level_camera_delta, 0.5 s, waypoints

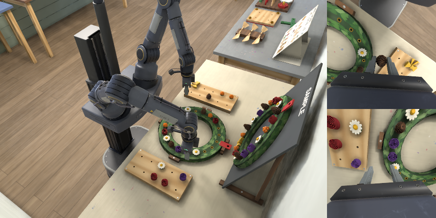R 68 1002 650, 1 100 0, 29 -1 96, 49. L 85 987 1070, 0 100 1, 8 -1 100, 30. Base. Camera 1105, -4 73 68, 100 5 0

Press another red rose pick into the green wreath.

R385515382500445500500 L458520411500500500489 B500500500
